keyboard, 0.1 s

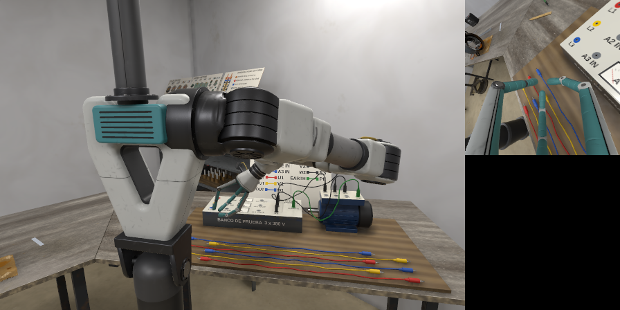R -66 428 991, -68 72 11, 73 66 18, 24, tips 0 -18 200, 16 9 199, -16 9 199. Base. Camera 1461, -1 21 98, 100 3 0

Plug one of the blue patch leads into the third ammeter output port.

> a11 f9 s2 k2 e3 j2
